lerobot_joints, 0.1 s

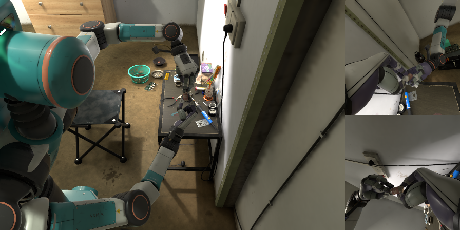R joints 65 -18 -84 52 52 42 97, 521 393 600, -21 77 60, 97 26 0, 0, tips 15 42 119, 23 58 122, 5 47 117, -8 29 64, -17 31 56. L joints -35 84 66 105 -55 67 125, 517 399 643, 5 -14 -99, -53 84 -14, 5, tips 7 -38 121, 24 -57 122, 8 -59 124, -8 -28 64, -17 -31 56. Torso joints 22. Camera 486 -317 1223, -2 70 -72, 100 2 0
{"right_j1.pos": 65.0, "right_j2.pos": -18.0, "right_j3.pos": -83.7, "right_j4.pos": 52.2, "right_j5.pos": 52.3, "right_j6.pos": 42.2, "right_j7.pos": 97.4, "right_grip.pos": 0, "right_thumb_x.pos": 15.4, "right_thumb_y.pos": 42.2, "right_thumb_z.pos": 119.3, "right_index_x.pos": 23.4, "right_index_y.pos": 57.9, "right_index_z.pos": 121.8, "right_middle_x.pos": 5.2, "right_middle_y.pos": 46.8, "right_middle_z.pos": 117.1, "right_ring_x.pos": -7.6, "right_ring_y.pos": 28.7, "right_ring_z.pos": 63.9, "right_little_x.pos": -17.1, "right_little_y.pos": 30.6, "right_little_z.pos": 56.3, "left_j1.pos": -35.1, "left_j2.pos": 83.6, "left_j3.pos": 65.5, "left_j4.pos": 104.8, "left_j5.pos": -55.3, "left_j6.pos": 67.0, "left_j7.pos": 125.3, "left_grip.pos": 5, "left_thumb_x.pos": 6.7, "left_thumb_y.pos": -38.1, "left_thumb_z.pos": 120.6, "left_index_x.pos": 24.5, "left_index_y.pos": -57.1, "left_index_z.pos": 121.8, "left_middle_x.pos": 8.2, "left_middle_y.pos": -59.2, "left_middle_z.pos": 124.3, "left_ring_x.pos": -7.7, "left_ring_y.pos": -28.3, "left_ring_z.pos": 64.1, "left_little_x.pos": -17.2, "left_little_y.pos": -30.5, "left_little_z.pos": 56.4, "t1.pos": 22.4}

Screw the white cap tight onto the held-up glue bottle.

{"right_j1.pos": 65.0, "right_j2.pos": -17.9, "right_j3.pos": -83.5, "right_j4.pos": 52.5, "right_j5.pos": 52.4, "right_j6.pos": 42.3, "right_j7.pos": 97.3, "right_grip.pos": 0, "right_thumb_x.pos": 15.5, "right_thumb_y.pos": 40.7, "right_thumb_z.pos": 119.6, "right_index_x.pos": 24.6, "right_index_y.pos": 61.3, "right_index_z.pos": 122.6, "right_middle_x.pos": 4.9, "right_middle_y.pos": 46.5, "right_middle_z.pos": 117.9, "right_ring_x.pos": -7.7, "right_ring_y.pos": 28.3, "right_ring_z.pos": 63.4, "right_little_x.pos": -17.2, "right_little_y.pos": 30.6, "right_little_z.pos": 56.6, "left_j1.pos": -35.2, "left_j2.pos": 83.5, "left_j3.pos": 65.4, "left_j4.pos": 104.8, "left_j5.pos": -55.7, "left_j6.pos": 67.0, "left_j7.pos": 125.3, "left_grip.pos": 0, "left_thumb_x.pos": 18.2, "left_thumb_y.pos": -45.1, "left_thumb_z.pos": 118.6, "left_index_x.pos": 22.4, "left_index_y.pos": -53.7, "left_index_z.pos": 120.8, "left_middle_x.pos": 5.8, "left_middle_y.pos": -49.6, "left_middle_z.pos": 120.2, "left_ring_x.pos": -7.9, "left_ring_y.pos": -28.5, "left_ring_z.pos": 63.9, "left_little_x.pos": -16.7, "left_little_y.pos": -30.4, "left_little_z.pos": 56.9, "t1.pos": 22.4}
